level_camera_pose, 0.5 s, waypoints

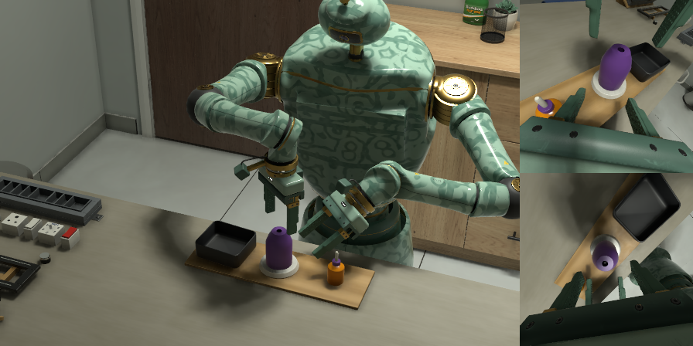R 36 1072 1493, 0 100 0, -49 0 87, 80. L 105 1148 1508, -77 58 -28, -34 1 94, 70. Camera 1210, 0 54 84, 100 1 0
R509768623500600500451500587080 L526787627423558472466501594070

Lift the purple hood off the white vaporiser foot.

R509771622500600500451500587080 L523788626423558472466501594064
